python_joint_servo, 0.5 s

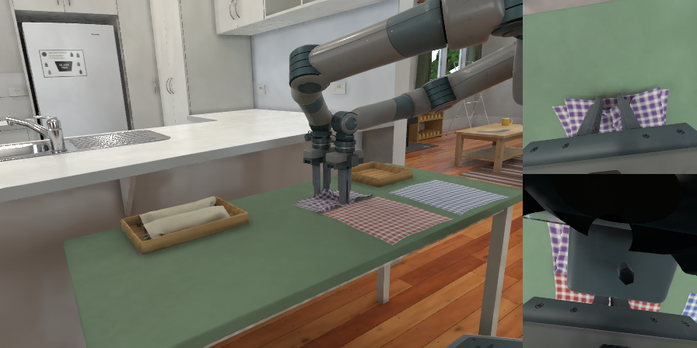R joints 62 -10 -91 62 64 -81 74, 556 181 14, -1 0 -100, 2 -100 0, 4. L joints 77 27 -111 77 84 -62 -126, 658 189 13, -1 0 -100, 1 -100 0, 32. Torso joints 739. Base. Camera -260 1013 413, 82 -51 -25, -54 -84 -5
right.servo_j([1.088, -0.176, -1.587, 1.089, 1.117, -1.412, 1.283])
right.gripper.move(0.004)
left.servo_j([1.352, 0.467, -1.934, 1.339, 1.471, -1.083, -2.197])
left.gripper.move(0.032)
torso.move(0.739)
base.move(0.000, 0.000, 0.000)

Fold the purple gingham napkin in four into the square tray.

right.servo_j([1.085, -0.178, -1.590, 1.080, 1.115, -1.408, 1.279])
right.gripper.move(0.006)
left.servo_j([1.345, 0.466, -1.937, 1.336, 1.460, -1.075, -2.192])
left.gripper.move(0.024)
